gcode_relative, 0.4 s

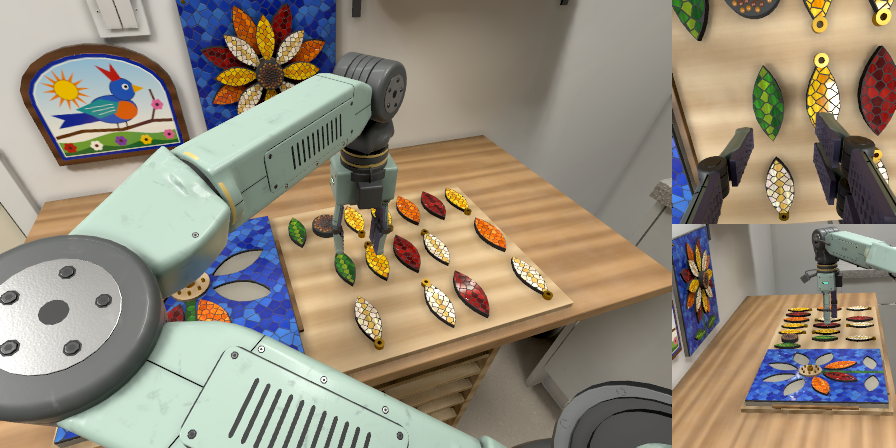R 635 14 91, 0 0 -100, -12 -99 0, 50. Base. Camera 243 180 485, 72 -24 -65, -31 -95 1

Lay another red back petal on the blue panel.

G91 G1 X10.5 Y-78.3 Z-11.7 A0.0 B-0.1 C4.3 S49.7
